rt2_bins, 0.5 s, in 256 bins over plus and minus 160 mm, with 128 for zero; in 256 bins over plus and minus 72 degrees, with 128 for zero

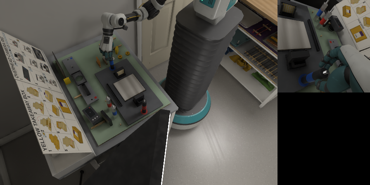R 506 -334 947, 0 -1 -100, 85 53 0, 28, tips 15 25 124, 24 68 125, 6 68 125, -10 40 66, -21 39 58. Base. Camera 1028 409 1948, -38 -36 -85, -68 73 -1

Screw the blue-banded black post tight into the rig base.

0 129 128 128 128 128 206 210 128 132 128 128 124 128 128 124 128 128 128 128 128 128 128 128 128 128
